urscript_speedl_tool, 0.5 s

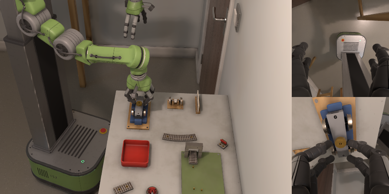R -17 1069 1164, 4 98 20, -98 -1 21, 31, tips 18 -23 147, 18 23 146, -18 22 146, -18 -21 146. L -43 988 1567, 0 100 0, -38 0 -93, 126, tips 18 74 147, 18 -74 147, -18 -74 147, -18 74 147. Base. Camera 1148, 0 67 74, 100 -1 0

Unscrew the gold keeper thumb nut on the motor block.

speedl(in_tool([0.018, -0.028, -0.003, 0.45, -0.01, 2.13]), a=5) # right
rq_move(193) # right
set_thumb([0.000, 0.000, 0.000]) # right
set_index([0.000, 0.000, 0.000]) # right
set_middle([0.000, 0.000, 0.000]) # right
set_ring([0.000, -0.002, 0.001]) # right
speedl(in_tool([0.000, 0.000, 0.000, 0.00, 0.00, 0.00]), a=5) # left
rq_move(0) # left
set_thumb([0.000, 0.000, 0.000]) # left
set_index([0.000, 0.000, 0.000]) # left
set_middle([0.000, 0.000, 0.000]) # left
set_ring([0.000, 0.000, 0.000]) # left
set_base([0.000, 0.000, 0.000])
